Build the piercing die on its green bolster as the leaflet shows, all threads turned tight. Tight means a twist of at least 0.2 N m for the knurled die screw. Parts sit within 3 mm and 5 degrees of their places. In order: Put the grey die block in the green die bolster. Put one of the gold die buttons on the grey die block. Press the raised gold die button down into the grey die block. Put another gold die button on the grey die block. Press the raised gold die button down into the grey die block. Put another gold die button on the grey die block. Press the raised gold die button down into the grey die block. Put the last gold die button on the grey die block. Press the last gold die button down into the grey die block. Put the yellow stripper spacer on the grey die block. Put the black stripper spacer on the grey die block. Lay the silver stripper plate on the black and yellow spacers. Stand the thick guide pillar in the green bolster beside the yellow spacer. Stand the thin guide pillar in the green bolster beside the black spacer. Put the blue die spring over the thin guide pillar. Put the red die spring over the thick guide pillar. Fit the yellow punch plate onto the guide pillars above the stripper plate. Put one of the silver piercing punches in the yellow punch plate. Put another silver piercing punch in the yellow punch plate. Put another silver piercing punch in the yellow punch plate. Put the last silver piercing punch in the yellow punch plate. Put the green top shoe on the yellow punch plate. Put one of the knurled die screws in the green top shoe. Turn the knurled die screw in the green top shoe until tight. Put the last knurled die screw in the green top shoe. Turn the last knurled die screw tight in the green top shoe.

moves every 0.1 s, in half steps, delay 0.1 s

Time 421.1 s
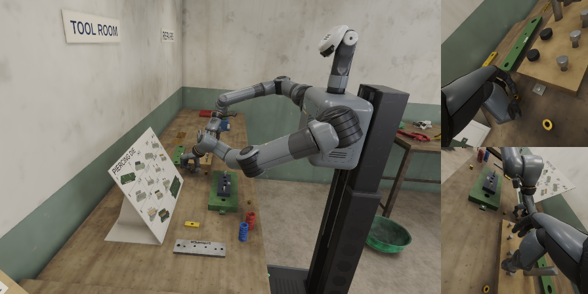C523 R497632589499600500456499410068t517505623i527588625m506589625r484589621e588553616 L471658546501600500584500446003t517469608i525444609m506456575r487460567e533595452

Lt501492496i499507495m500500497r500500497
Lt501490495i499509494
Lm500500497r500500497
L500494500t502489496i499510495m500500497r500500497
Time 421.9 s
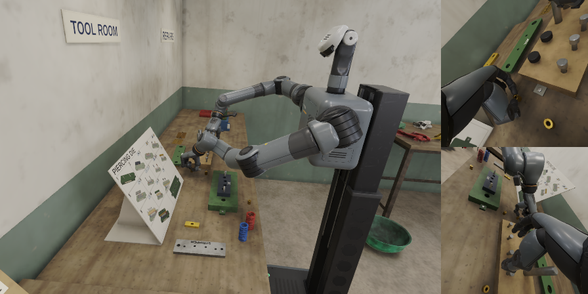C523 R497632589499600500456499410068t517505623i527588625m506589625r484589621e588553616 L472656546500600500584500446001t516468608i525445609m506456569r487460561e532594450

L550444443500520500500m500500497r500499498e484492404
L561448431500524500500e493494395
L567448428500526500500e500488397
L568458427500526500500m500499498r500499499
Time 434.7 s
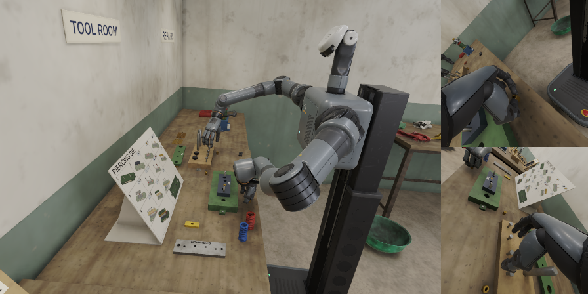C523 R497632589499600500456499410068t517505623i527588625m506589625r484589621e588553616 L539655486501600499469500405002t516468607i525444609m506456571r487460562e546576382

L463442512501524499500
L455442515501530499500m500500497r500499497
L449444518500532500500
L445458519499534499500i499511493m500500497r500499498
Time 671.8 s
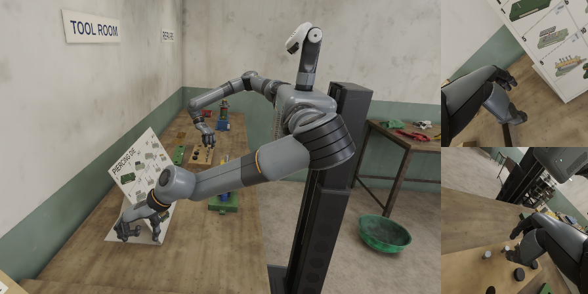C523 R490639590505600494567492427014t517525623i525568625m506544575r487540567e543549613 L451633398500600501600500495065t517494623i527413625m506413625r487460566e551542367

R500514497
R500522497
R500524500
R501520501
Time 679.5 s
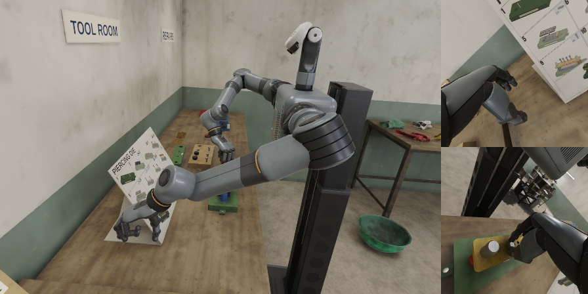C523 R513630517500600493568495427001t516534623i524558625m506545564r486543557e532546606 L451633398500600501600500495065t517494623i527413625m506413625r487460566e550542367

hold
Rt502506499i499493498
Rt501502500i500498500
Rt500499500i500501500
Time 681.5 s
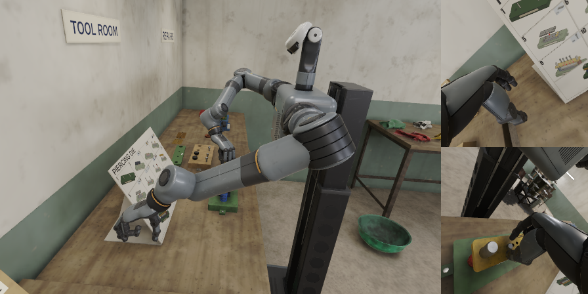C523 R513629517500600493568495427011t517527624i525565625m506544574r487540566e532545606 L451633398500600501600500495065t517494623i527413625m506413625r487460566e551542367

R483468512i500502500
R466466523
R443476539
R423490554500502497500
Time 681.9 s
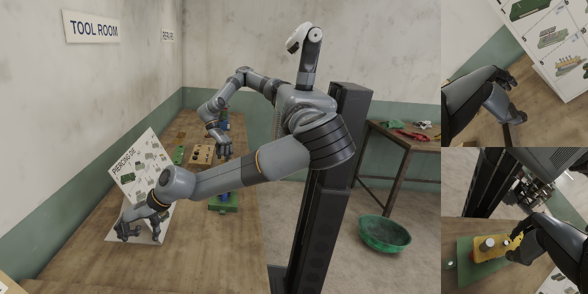C523 R508622521500600493568495427014t517525624i525568625m506544574r487540566e534543607 L451632398500600501600500495065t517494623i527413625m506413625r487460566e551542367

R416500561e486506492
R422506564500500497500e486504492
R445516572
R469528581501500499500
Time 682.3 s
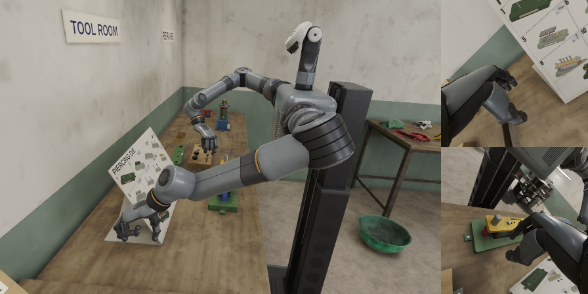C523 R491623534502600492567493426014t517525624i525568625m506544574r487540566e532544607 L451633398500600501600500495065t517494623i527413625m506413625r487460566e550542367

R489536589501500499500
R502544593500500497500
R506546592e519510512
R506546583501500499500
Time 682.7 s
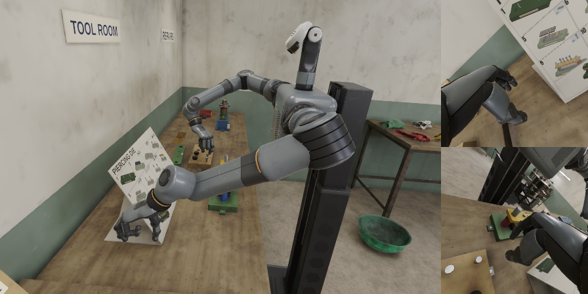C523 R489631553504600492567492426014t517525624i525568625m506544574r487540566e536548609 L451632398500600501600500495065t517494623i527413625m506413625r487460566e550542367

R502536558501500499500
R502528535
R502514516
R501504504
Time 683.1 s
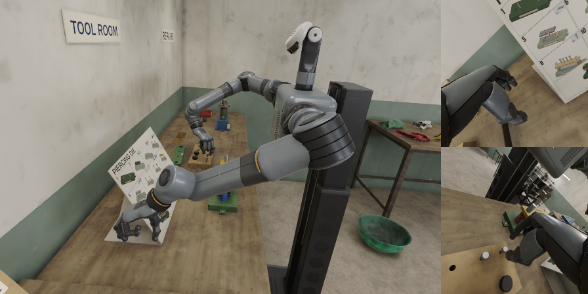C523 R489638564505600492567491426014t517525624i525568625m506544574r487540566e538550611 L451633398500600501600500495065t517494623i527413625m506413625r487460566e550542367

R500500500
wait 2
R500504500
R500510500501500499500
R500518500
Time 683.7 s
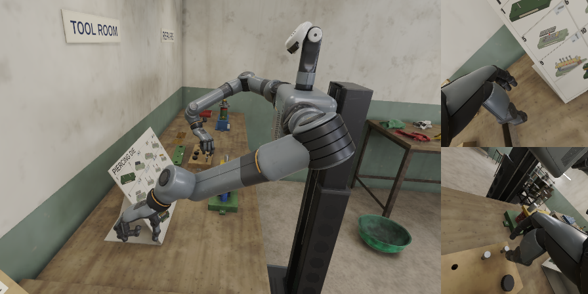C523 R489639564505600493567491426014t517525624i525568625m506544574r487540566e538550611 L451633398500600501600500495065t517494623i527413625m506413625r487460566e550542367

R500524500
R500524500
R500518500
hold
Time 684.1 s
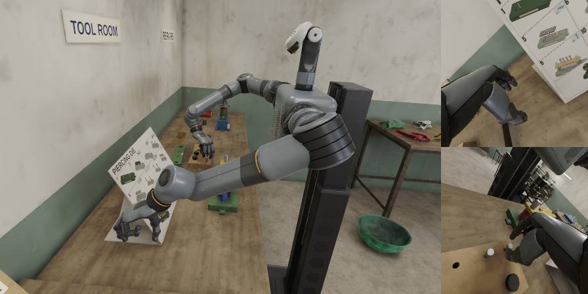C523 R489643564505600493567491426014t517525624i525568625m506544574r487540566e537553610 L451633398500600501600500495065t517494623i527413625m506413625r487460566e550542367

R500502500
hold
hold
Rt500506500i500496500
hold
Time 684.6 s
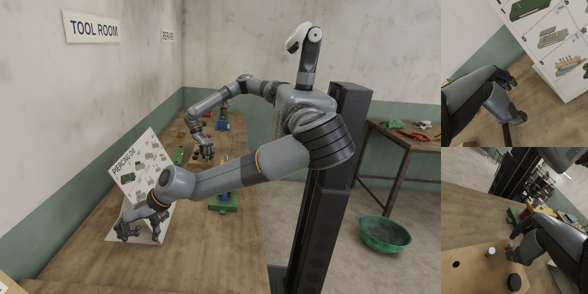C523 R489644564505600493567491426014t517525624i525568625m506544574r487540566e536553610 L451633398500600501600500495065t517494623i527413625m506413625r487460566e550542367

Rt500506500i500496500
Rt500505500i500496500
Rt500505500i500496500
Rt500505500i500496500
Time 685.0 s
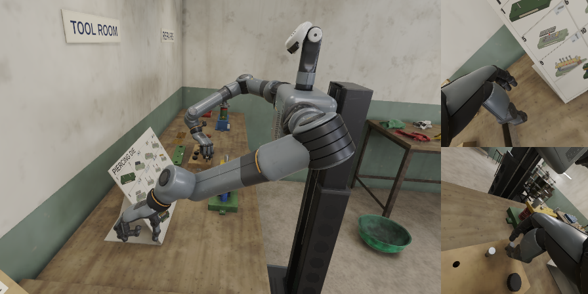C523 R489644564505600493567491426005t517531624i525563625m506544574r487540566e536553610 L451633398500600501600500495065t517494623i527413625m506413625r487460566e550542367

Rt500505500i500496500
Rt500502499i500498499
Rt501506498i500495498m500500499r500500499
Rt501509497i499491497m500500497r500500497
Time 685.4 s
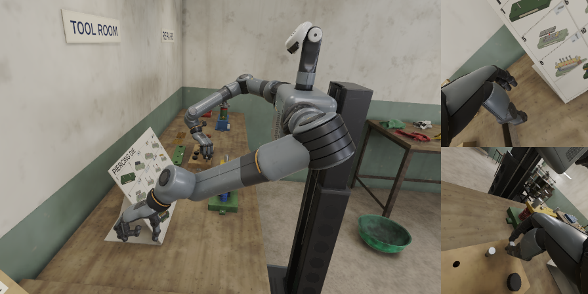C523 R489644564505600493567491426001t516534624i525561625m506544574r487540566e536553610 L451633398500600501600500495065t517494623i527413625m506413625r487460566e550542367

R500496500t501510497i499490497
R500486500t502510497m500500497r500500497
R501470499t502511497m500500497r500500497
R503452497t503511497m500500497e510472504
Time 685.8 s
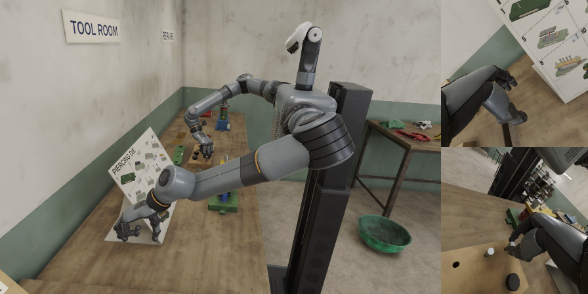C523 R489643564505600493567491426000t516535623i525559625m506544571r487540563e537553610 L451633398500600501600500495065t517494623i527413625m506413625r487460566e550542367

R507440484500498500500m500500497r500500497
R514434466500494500500
R525432446500492500500i499490497m500500497r500501497
R531430430500490500500
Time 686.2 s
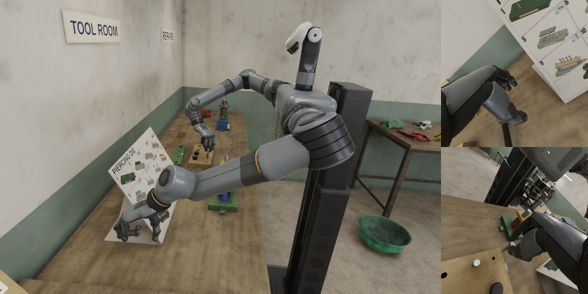C523 R491631561505600493568492428000t516536623i525559625m506544568r487540560e540547611 L451633398500600501600500495065t517494623i527413625m506413625r487460566e551542367

R534432422500488500500
R535434417500486500500i499490496m500501498r500501498e490474490
R535444415500488500500e483474486
R538462412499488499500
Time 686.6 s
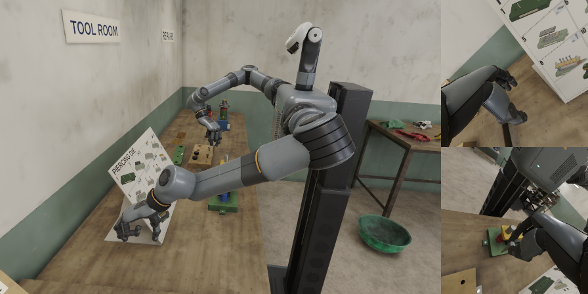C523 R499615543505600495575493435000t516536624i525559625m506544565r487542557e540541611 L451633398500600501600500495065t517494623i527413625m506413625r487460566e551542367

R541486409499488499500
R542506405499488499500
R541518403500488500500
R538524409499488501500e443510459
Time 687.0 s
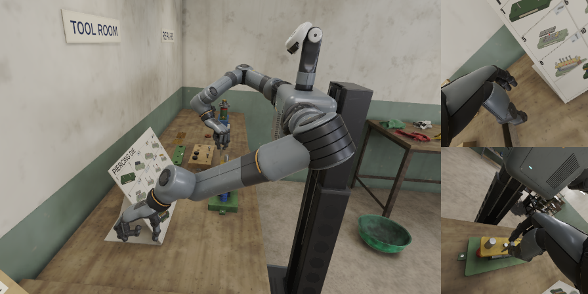C523 R508613523506600495581493442000t516536624i525559625m506545564r487542556e532541606 L451632398500600500600500495065t517494623i527413625m506413625r487460566e551542367

R531524427497492500500
R519522454497496500500
R511518480
hold
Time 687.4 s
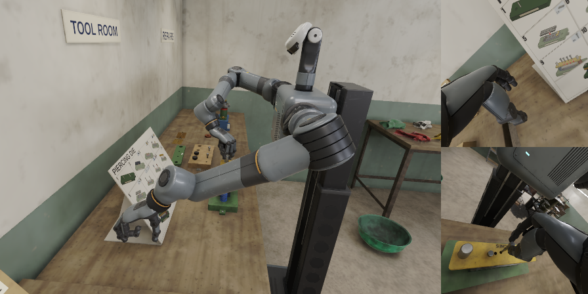C523 R514618510506600495584492446000t516536624i525559625m506545564r487542556e522543598 L451633398500600501600500495065t517494623i527413625m506413625r487460566e551542367

R501502501500500500500
R500498500
hold
R499500499t504510497m500500499r500501500
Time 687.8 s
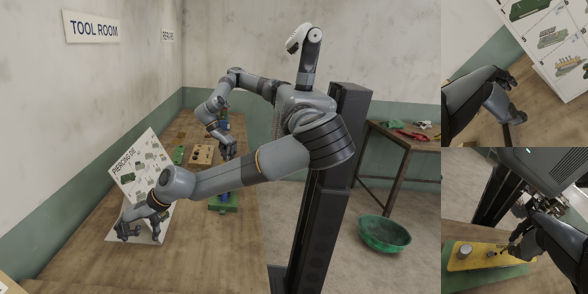C523 R514619510506600495584492446000t516536624i525559625m506545564r487542556e522544598 L451632398500600500600500495065t517494623i527413625m506413625r487460566e551542367

R497504500500500497500
R497506500
R499508499
R499508499
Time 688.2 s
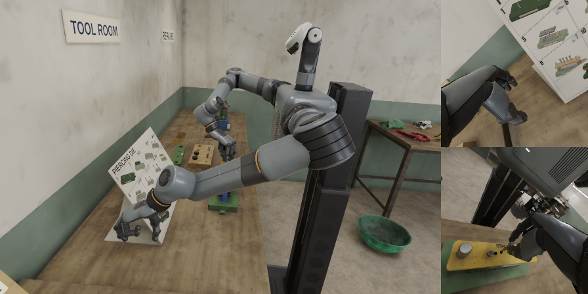C523 R514619509507600495584491446000t517535624i525559625m506545563r486543556e521545597 L451633398500600501600500495065t517494623i527413625m506413625r487460566e551542367

R500508500
R500508500
R501508501
R500510503
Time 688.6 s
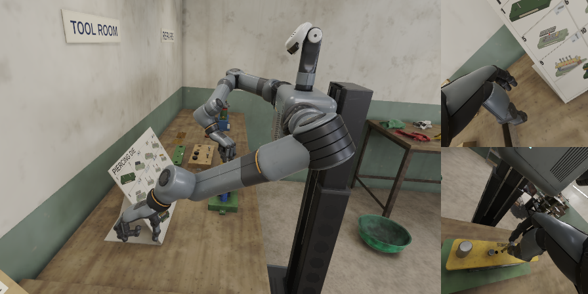C523 R514621509507600495584491446000t517535624i525559625m506545563r486543556e521546597 L451633398500600501600500495065t517494623i527413625m506413625r487460566e551542367

R500512500
R500512500
R500512500
R500512500
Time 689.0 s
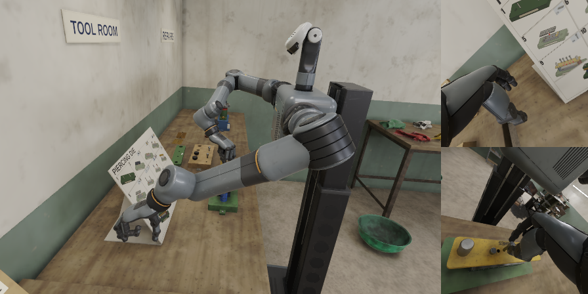C523 R513624509507600495584491446000t517535624i525559625m506545563r486543556e520547597 L451633398500600501600500495065t517494623i527413625m506413625r487460566e551542367

R500510500
R500510500
R500512500
R500512500
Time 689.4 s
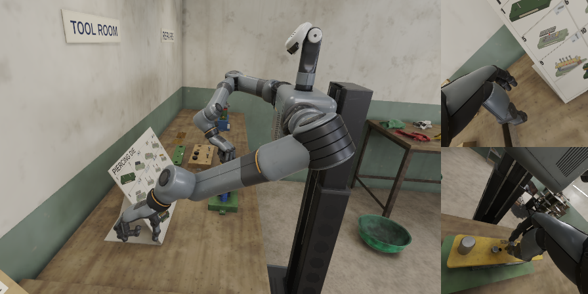C523 R513626509507600495584491446000t517535624i525559625m506545563r486543556e520548596 L451633398500600501600500495065t517494623i527413625m506413625r487460566e551542367

R501510501
R501510501
R500512500
R501512499
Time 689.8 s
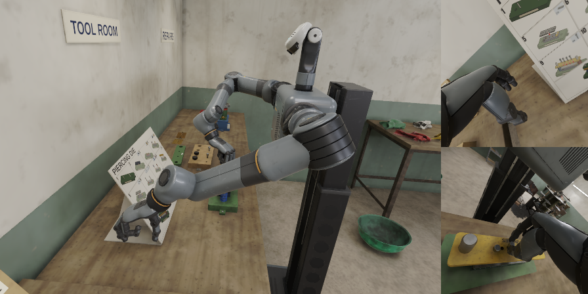C523 R513629509507600495584491446000t517535624i525559624m506545563r486543556e520550596 L451633398500600501600500495065t517494623i527413625m506413625r487460566e551542367

R501510499
R501508501
R501500501
hold
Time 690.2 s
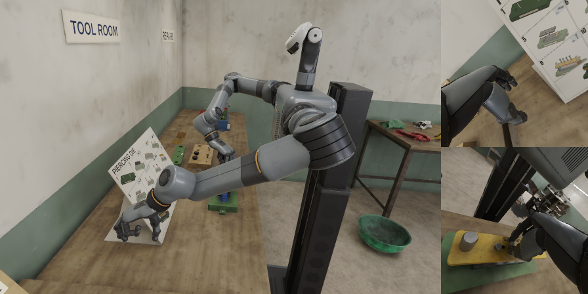C523 R513630509507600495584492446000t517536623i525559625m506545563r486543556e519551596 L451632398500600501600500495065t517494623i527413625m506413625r487460566e551542367

hold
hold
hold
hold
